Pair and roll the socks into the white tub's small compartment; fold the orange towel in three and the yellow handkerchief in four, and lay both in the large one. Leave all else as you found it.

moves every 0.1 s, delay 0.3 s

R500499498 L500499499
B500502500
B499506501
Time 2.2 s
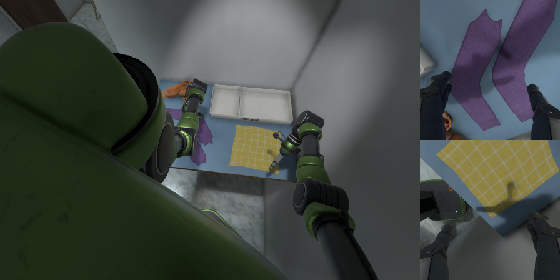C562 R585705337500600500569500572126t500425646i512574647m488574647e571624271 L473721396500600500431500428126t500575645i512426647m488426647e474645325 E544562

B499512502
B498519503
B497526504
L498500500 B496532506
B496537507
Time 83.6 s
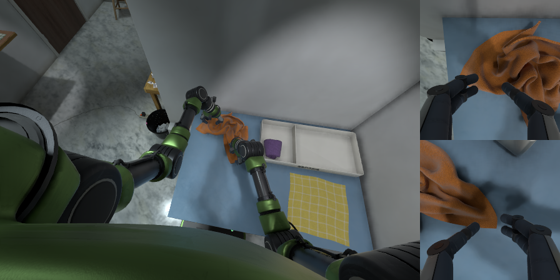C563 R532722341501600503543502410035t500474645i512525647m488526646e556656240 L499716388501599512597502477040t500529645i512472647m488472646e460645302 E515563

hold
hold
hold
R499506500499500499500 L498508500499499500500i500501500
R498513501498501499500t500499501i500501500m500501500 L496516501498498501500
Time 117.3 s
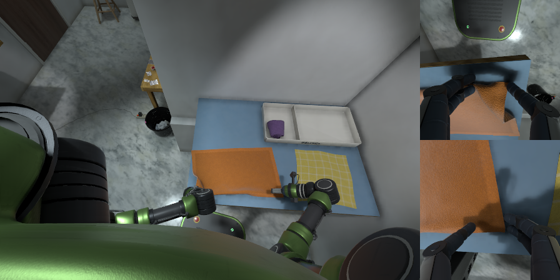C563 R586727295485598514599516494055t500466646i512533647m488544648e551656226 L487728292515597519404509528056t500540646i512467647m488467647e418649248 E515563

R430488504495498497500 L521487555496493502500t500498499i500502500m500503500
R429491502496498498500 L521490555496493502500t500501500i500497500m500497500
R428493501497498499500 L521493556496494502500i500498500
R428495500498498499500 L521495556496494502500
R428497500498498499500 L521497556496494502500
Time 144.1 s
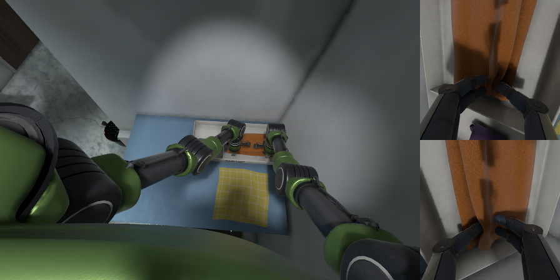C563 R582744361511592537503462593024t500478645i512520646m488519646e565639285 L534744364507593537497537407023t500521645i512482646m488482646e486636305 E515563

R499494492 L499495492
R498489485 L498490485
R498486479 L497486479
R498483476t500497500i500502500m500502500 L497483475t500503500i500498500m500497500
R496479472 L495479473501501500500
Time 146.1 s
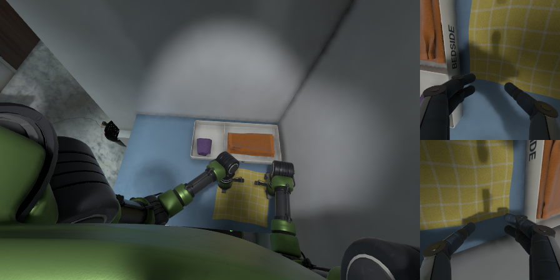C563 R573735301506596526512473596050t500466646i512533647m488533647e555655222 L518735309506596526488526404051t500534645i512467646m488467646e450656260 E515563

hold
L499500498499500501500
hold
hold
hold
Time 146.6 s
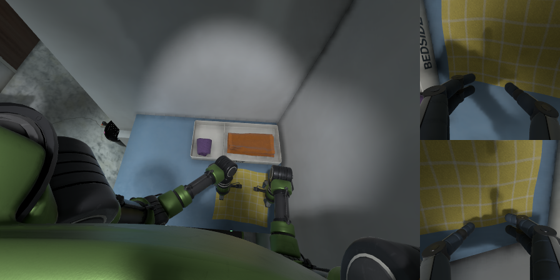C563 R572740296504598517514483598052t500465646i512534647m488534647e555655223 L516740304504598517486517402051t500535645i512467646m488467646e451656261 E515563

R500499500 L500500500
hold
R500499500
R500500500
hold
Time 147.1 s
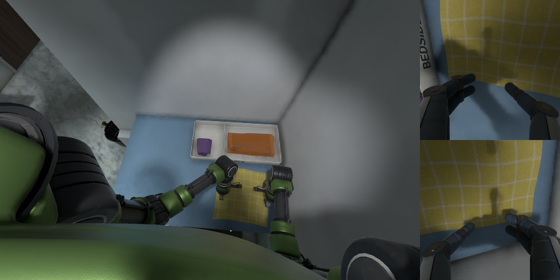C563 R572740296504598517513483598052t500465646i512534647m488534647e555656223 L516740304504599517486517402051t500535645i512467646m488467646e452656261 E515563

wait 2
R500509498496500501500 L500510498497500500500
R500519497493500502500 L500520497493500501500
R500525497490500502500 L501526496491500502500
R500526497490499502500 L501526497490499502500
R500523497491499502500 L501523497492499502500
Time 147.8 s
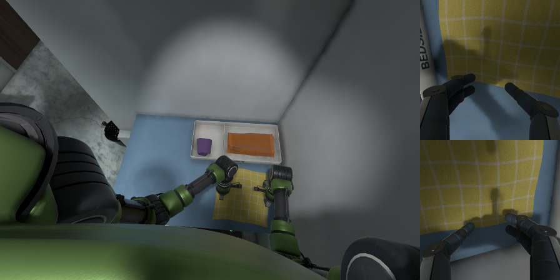C563 R572742296503599514514486598052t500465646i512534647m488534647e556656226 L517742304503599514486514402051t500535645i512467646m488467646e453656263 E515563

R500519497493499502500 L500520497493499501500
R500512498 L500513497495500501500
R500506498498500501500
hold
Rt500505500i500494499m500494499 Lt500496501i500505501m500505501
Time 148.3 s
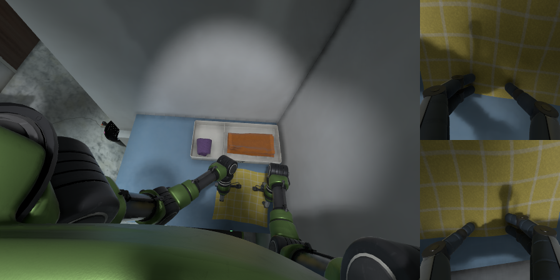C563 R572751295500600502513498599052t500465645i512534647m488534647e558656236 L517751302501600502487502401051t500534645i512467646m488467646e460655268 E515563

Lm500504501
Ri500495500 Li500505500m500505500
Rt500504500i500495500m500495500 Lt500495500i500506500m500505500
Rt500504500 Lt500495500i500506500m500505500
Ri500495500m500496500 Lt500495500i500505500m500505500
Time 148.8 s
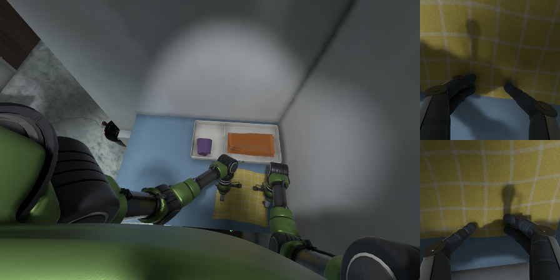C563 R573751295500600501513499599046t500467645i512530646m488531646e558656237 L518751302501600501487501401048t500533645i512468647m488468647e462655270 E515563

Rt500499500i500495500m500496500 Li500505500m500505500
Rm500496500 Lt500495500i500505500m500505500
Ri500496500m500496500 Li500505500m500505500
Ri500496501m500496501 Lt500499500i500505500m500505500
Rt500499501i500496501m500496501 Li500505500m500505500
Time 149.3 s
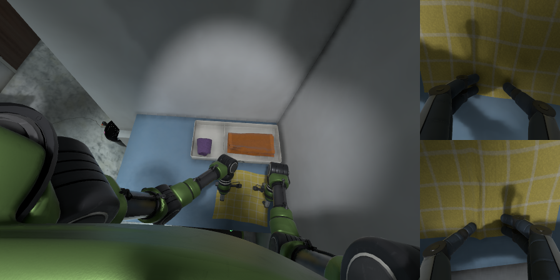C563 R573751295500600501513499599041t500467645i512526646m488525646e558656237 L518751302501600501487501401040t500531646i512475647m488474646e462655270 E515563

Ri500495500m500496500 Li500505500m500504500
R499504498i500494500m500495500 Lt500499500i500505500m500504500
Ri500494500m500495500 Lt500499500i500505500m500504500
Ri500495500m500495500 Lt500500501i500505500m500504500
Ri500495500m500495500 Li500505500m500504500
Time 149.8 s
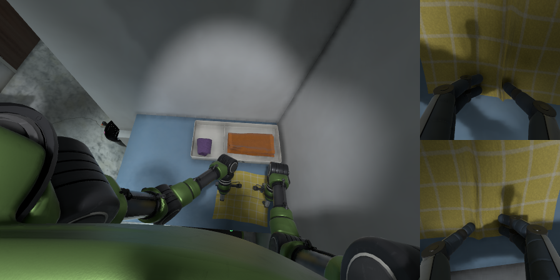C563 R573751295500600501513499599038t500466645i512521647m488521647e558656237 L518751302501600501487501401034t500532645i512481646m488480646e462655270 E515563

Ri500495500m500495500 Li500504500m500504500
Ri500495500m500495500 Li500505500m500504500
Ri500495500m500495500 Lm500504500
Ri500495500m500495500 Li500505500m500504500
Ri500495500m500495500 Li500505500m500504500
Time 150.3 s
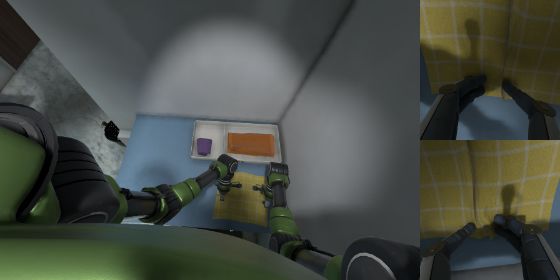C563 R573751295500600501513499599031t500466645i512514647m488514646e558656237 L517751302501600500487500401028t500532646i512487646m488486646e462655270 E515563

Ri500495500m500496500 Lm500504500
Ri500495500m500496500 Li500505500m500504500
Ri500495500m500496500 Li500505500m500504500
Ri500496500m500496500 Lm500504500
Ri500496500m500496500 Li500505500m500504500
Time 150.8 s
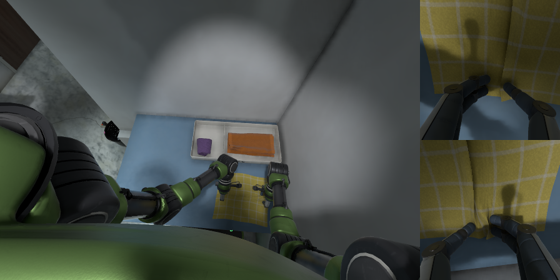C563 R573751295500600501513499599024t500466645i512507646m488507646e558656237 L517751302501600500487500401023t500532646i512493646m488492646e462655270 E515563

Ri500496500m500496500 Lm500504500
Rt500503500i500499500m500499500 Lm500504500
Rt500509499i500495498m500496498 Lt500499500i500500499m500499500
Rt500515497i500492496m500492496 Lt500493498i500504498m500503498
Rt500516496i500491495m500491495 Lt500487497i500508497m500507497
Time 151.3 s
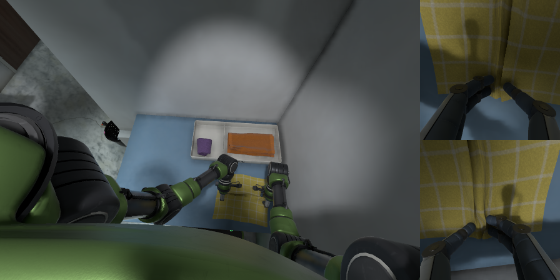C563 R573751295500600501513499599018t500466645i512501646m488502646e558656237 L517751302501600500487500401017t500532646i512499646m488497646e462655270 E515563

Rt500513497i500492496m500492496 L499504500t500483496i500510496m500510496
Rt500508498i500494498m500494498 Li500508496
Lt500490497i500506497m500506497
Lt500491498m500505498
Rt500508499m500494498
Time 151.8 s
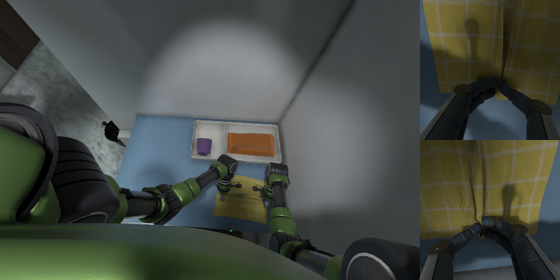C563 R572752295500600501513499599000t500478642i512495643m488495643e558656237 L517752302501600500487501401000t500521643i512506644m488505643e462655270 E515563

hold
Rt500509498
Lm500504498
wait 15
R500489501505500499500 L498489500505500500500
R499475502509500499500 L498475501510500499500
R498457506515500498500 L499457505515500498500t500491497
R497444510519499498500 L498444508519500498500m500505498
R497437517521499497500 L498437515521499498500
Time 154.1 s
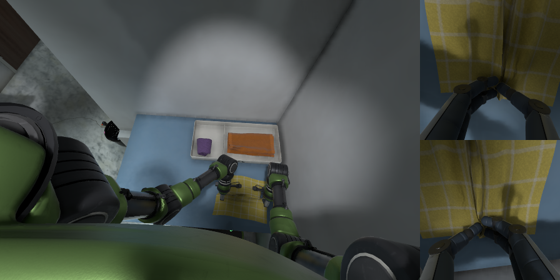C563 R572750295500600503513497599000t500479643i512494644m488495644e557656233 L517750302501600503487503401000t500519643i512506644m488506643e459655267 E515563

R497435524521499498500 L497436522522498498500
R498437533521499498500 L498437530521498498500
R498440539520498498500 L498440536520498498500
R498443544519498498500i500494497 L498443540519499498500
R498446546518498498500 L498446544518498498500
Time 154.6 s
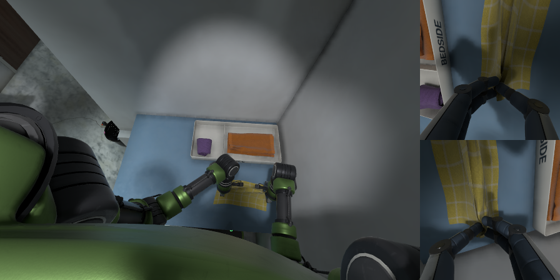C563 R572727302503596529512471595000t500479643i512494644m488495644e555655219 L517728309503596529488529405000t500519643i512507643m488506643e448656259 E515563

R498449550517499498500t500509498 L498449546517498498500
R498452552516499498500 L498451549516498498500
R499454555514499498500 L499455552514498499500
R499457557513498499500t500509497 L499458555513499499500
R500461560512498499500 L500461557512499499500
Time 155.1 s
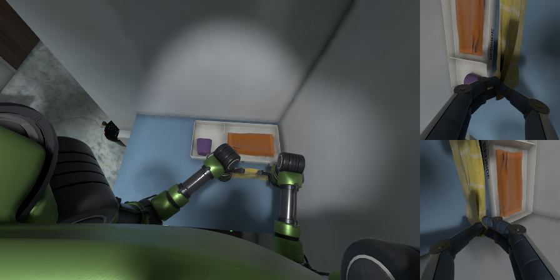C563 R571705321504585552509448585000t500480643i512495644m488495644e556656223 L516705326505585552492552415000t500519643i512507643m488506643e448656258 E515563

R500464562511498499500 L500463558511499499500
R501466563510499499500 L500465560510498499500
R501468564508499499500 L500468562509499499500
R501471565507499499500 L501471564508499500500
R502473566506499499500 L502474565507499500500
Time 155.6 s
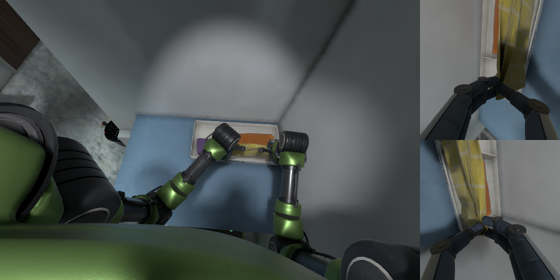C563 R571688346504575566506434575000t500480644i512495644m488495645e558656241 L516688349506575566494566425000t500519643i512507643m488506643e457656267 E515563

R502476567505500499500 L502476566505499500500
R503479566504500500500 L502479565504499499500
R503482561503500500500 L502482560
R503486552 L502486552
R501490534 L502491534501500500500
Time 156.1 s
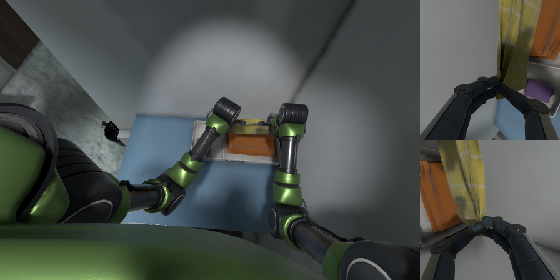C563 R571677373505569573504427569000t500480644i512495644m488495645e560650264 L516677376505568573496573432000t500519643i512507643m488506643e467652283 E515563

L501495517
R500497504 L500497504
hold
R500499498
hold
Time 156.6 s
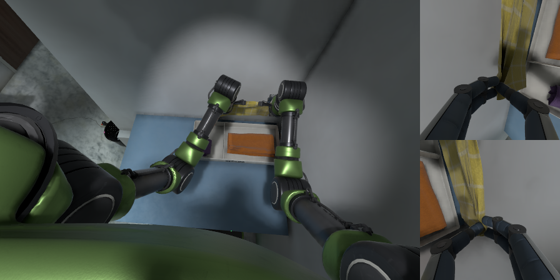C563 R572673389505567574505426567000t500480644i512495644m488495645e561644276 L517673392505567574496574433000t500519643i512507643m488506643e471647292 E515563

hold
hold
R499500499 L500500499
hold
hold
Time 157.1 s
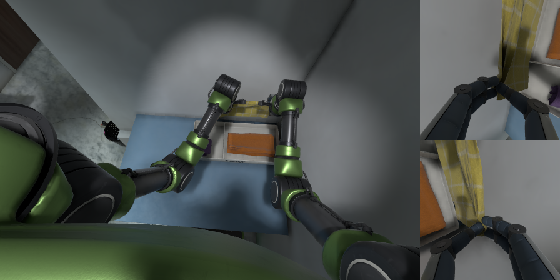C563 R572673390504567574505426567000t500480644i512495644m488495645e562644277 L517672393505567574496574433000t500519643i512507643m488506643e471647293 E515563

hold
hold
hold
hold
hold
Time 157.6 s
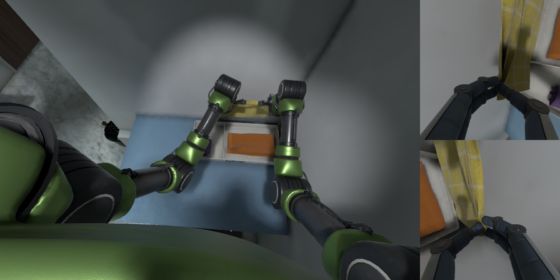C563 R572673390505567574504426567000t500480644i512495644m488495645e561644277 L517673393505567574496574433000t500519643i512507643m488506643e471647293 E515563

L500499499
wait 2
R500500499 L500500499
R500504499e500504501 L499504499e501504501
R500510499e500510501 L499510499e500510501
R499518499e500518501 L499518499e500518501
R499526499e500523501 L500526499e500523501
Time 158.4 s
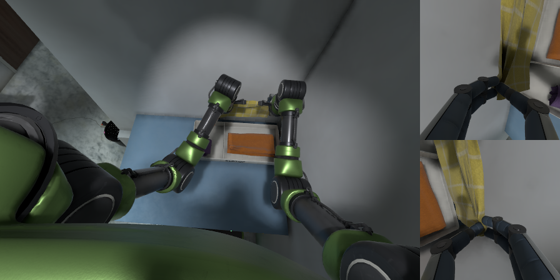C563 R572673390504567574504426567000t500480644i512495644m488495645e561645277 L517673393505567574496574433000t500519643i512507643m488506643e471647293 E515563

R499531499e500526500 L500531499e500526500
R500530499e500527500 L500530499e500527500
R500529499e500527501 L499529499e500527501
R500527498e500527501 L499528499e500527501
R499526498e500527502 L499526499e500527501
